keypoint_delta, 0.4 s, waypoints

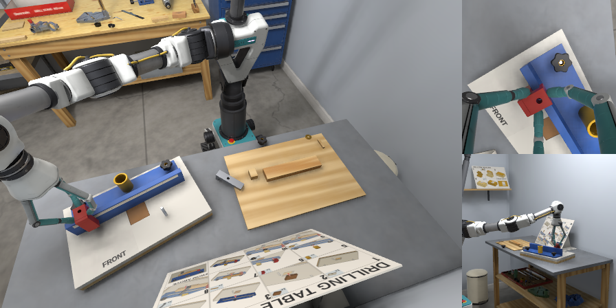R -400 530 224, 0 100 0, 47 0 88, 30, tips 0 -22 199, 18 9 199, -19 10 199. Base. Camera 654, -2 79 61, 100 2 0

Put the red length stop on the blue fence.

R500513500507499513493499487t500509498i495496498m509491496
